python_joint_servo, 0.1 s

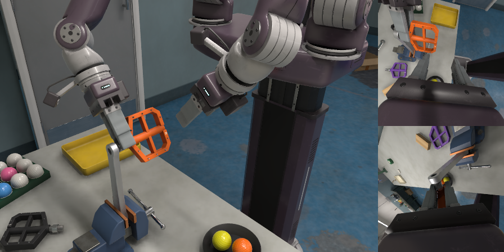R joints -9 49 17 75 -128 -48 -19, 526 19 256, -3 59 -81, -19 -80 -57, 22. L joints 10 25 23 107 56 50 34, 413 103 314, 0 -64 -77, -100 0 0, 55. Torso joints 848. Base. Camera 816 496 614, -60 -62 -51, -72 69 1
right.servo_j([-0.165, 0.862, 0.298, 1.302, -2.233, -0.835, -0.336])
right.gripper.move(0.022)
left.servo_j([0.166, 0.438, 0.397, 1.866, 0.984, 0.866, 0.586])
left.gripper.move(0.055)
torso.move(0.848)
base.move(0.000, 0.000, 0.000)

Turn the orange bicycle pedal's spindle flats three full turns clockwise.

right.servo_j([-0.047, 0.950, 0.375, 1.244, -1.887, -1.075, -0.650])
right.gripper.move(0.000)
left.servo_j([0.168, 0.437, 0.398, 1.867, 0.984, 0.866, 0.584])
